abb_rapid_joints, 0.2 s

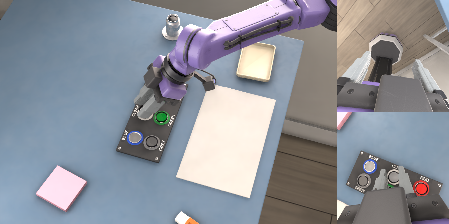R joints 108 62 72 68 -72 -68 34, 680 -503 36, 56 -8 -82, -13 -99 0, 26. L joints 132 11 82 87 93 114 -144, 405 -40 172, 0 0 -100, 0 -100 0, 94. Torso joints 599. Camera 874 168 1077, -19 -51 -84, -93 37 -1
T_ROB_R: MoveAbsJ [108.0,61.7,72.2,68.1,-71.5,-67.9,33.8], vmax, fine, tool0;
T_ROB_R: g_MoveTo 26.2;
T_ROB_L: MoveAbsJ [131.6,11.1,81.6,86.9,93.1,113.7,-143.8], vmax, fine, tool0;
T_ROB_L: g_MoveTo 94.0;
Set_torso [598.8];

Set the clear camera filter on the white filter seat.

T_ROB_R: MoveAbsJ [107.4,62.3,71.8,69.1,-72.8,-65.9,33.9], vmax, fine, tool0;
T_ROB_R: g_MoveTo 22.0;
